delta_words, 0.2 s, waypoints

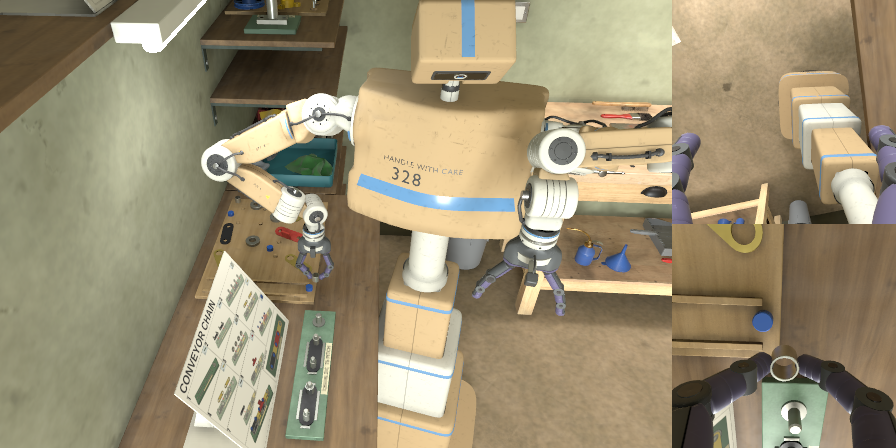R -65 1071 1098, 0 100 -2, 100 0 -7, 16, tips 0 -16 145, 0 16 146. L 334 716 666, 0 100 0, -96 0 29, 126, tips 0 75 146, 0 -74 147. Base. Camera 1160, 0 63 78, 100 0 0

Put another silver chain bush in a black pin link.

R left 2 down 2 near 37 tipaway 1 close 15t500510496i500486494 L right 0 tipaway 0 B500500500
